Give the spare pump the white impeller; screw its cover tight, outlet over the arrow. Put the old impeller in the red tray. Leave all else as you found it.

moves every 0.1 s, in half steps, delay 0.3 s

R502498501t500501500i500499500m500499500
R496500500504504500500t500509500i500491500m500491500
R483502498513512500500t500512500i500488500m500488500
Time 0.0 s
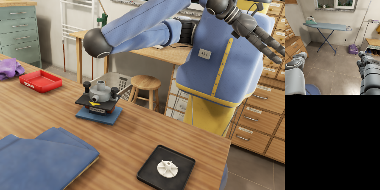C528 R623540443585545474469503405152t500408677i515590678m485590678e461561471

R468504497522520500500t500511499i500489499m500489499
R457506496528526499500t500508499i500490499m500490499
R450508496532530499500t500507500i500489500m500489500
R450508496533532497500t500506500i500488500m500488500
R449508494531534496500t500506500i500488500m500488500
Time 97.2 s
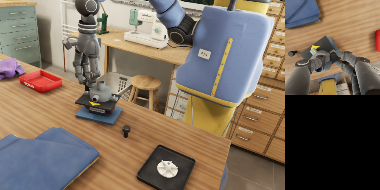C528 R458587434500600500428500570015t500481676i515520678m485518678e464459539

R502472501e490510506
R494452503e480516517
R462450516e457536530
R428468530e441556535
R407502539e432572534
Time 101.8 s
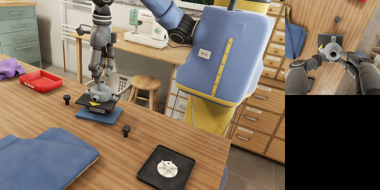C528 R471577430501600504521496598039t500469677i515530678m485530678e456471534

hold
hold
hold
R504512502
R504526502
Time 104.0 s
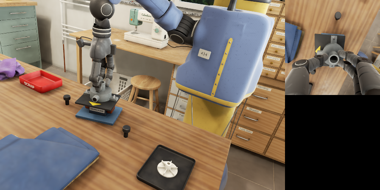C528 R471587431501600504521496598024t500477677i515524678m485522678e452476533

Rt500509497i500495498m500493498
Rt500514495i500492497m500490496
Rt500511496i500494497m500492497
Ri500493497m500492497
Ri500493498
R503492499t500511496i500492498m500491497
R503476499
R504454500e511480508
R514428498e522468509
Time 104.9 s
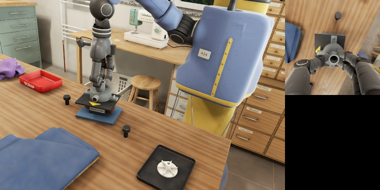C528 R471587431501600504521496598019t500479676i515521677m485520678e452476533

R530418495t500512496i500491497m500490497e540446505
R562440490500502500500t500514495i500490497m500489497e549444492
R592472485m500489496e543462475
R607494482i500489497e528486463
R608498480m500488496e522494457
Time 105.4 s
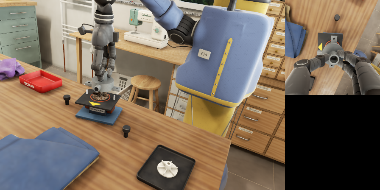C528 R475573430501600503521497598019t500480676i515521678m485520678e461465534

R608502480e521498455
R607512482e518504453
R589542486e505520451
R562572490e490536450
R532594494e476550456
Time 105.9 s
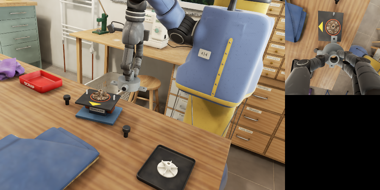C528 R502572425500600503522497597018t500480676i515521678m485520678e469461523

R512604499e464562461
R503600504e457572466
R503588504
R504564502
R503540499
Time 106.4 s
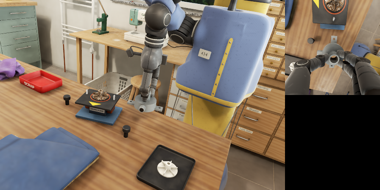C528 R513594422501600504522496597018t500480676i515521678m485520678e464474511

R503518499
hold
hold
hold
R502498501t500507497i500494498m500494498
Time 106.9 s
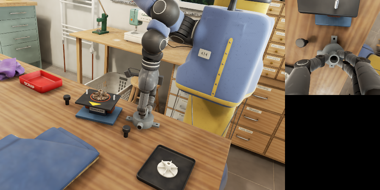C528 R513607422501600504522496597018t500480676i515521678m485520678e461480507

Rt500499500i500499500m500499500
Rt500499500i500502500m500502500
Rt500498500i500503500m500503500
Rt500497500i500504500m500504500
Ri500504500m500504500
hold
Rt500498500i500501500
R504486502
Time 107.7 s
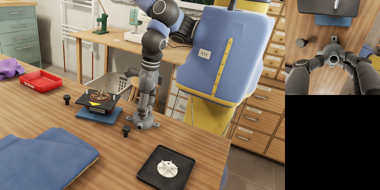C528 R513607422501600504522496597027t500475677i515525678m485524678e461480507

R502466501
R502440501t500499500
R499416502e516460529
R480410503e514456539
R451418508
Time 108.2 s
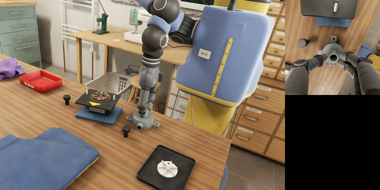C528 R513600423501600503522497597030t500473677i515526678m485526678e462477510

R423444514
R406472516
R398492519e475508543
R396496518e478508543
R402496519e479508536
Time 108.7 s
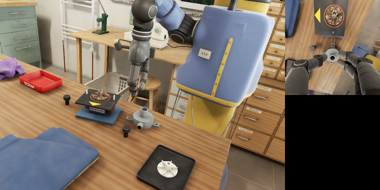C528 R498584425501600503522497597031t500473677i515526678m485526678e460471523

R409498518501498503500e480510530
R430506513e484512518
R462516507
R487518502
hold
